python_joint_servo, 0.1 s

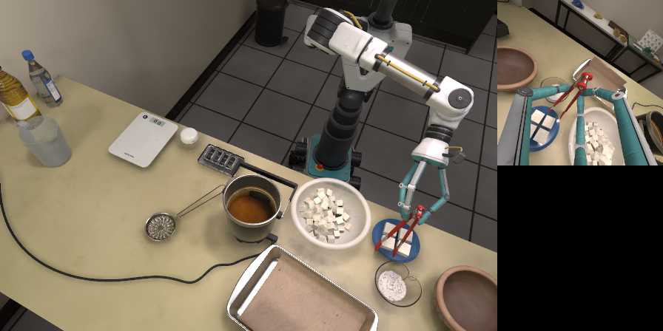R joints 132 3 -110 74 -104 74 -6, 746 84 240, 79 -15 -59, -19 -98 0, 13, tips 0 -29 199, 5 3 198, -4 3 199. Torso joints 279. Base. Camera 1233 -253 1040, -57 -9 -82, -20 98 3
arm.servo_j([2.304, 0.049, -1.925, 1.298, -1.812, 1.299, -0.101])
arm.gripper.move(0.013)
arm.move_thumb(0.000, -0.029, 0.199)
arm.move_index(0.005, 0.003, 0.198)
arm.move_middle(-0.004, 0.003, 0.199)
torso.move(0.279)
base.move(0.000, 0.000, 0.000)

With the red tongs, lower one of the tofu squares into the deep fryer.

arm.servo_j([2.306, 0.056, -1.923, 1.330, -1.816, 1.297, -0.082])
arm.gripper.move(0.011)
arm.move_thumb(0.000, -0.019, 0.196)
arm.move_index(-0.006, -0.004, 0.193)
arm.move_middle(0.008, -0.005, 0.193)
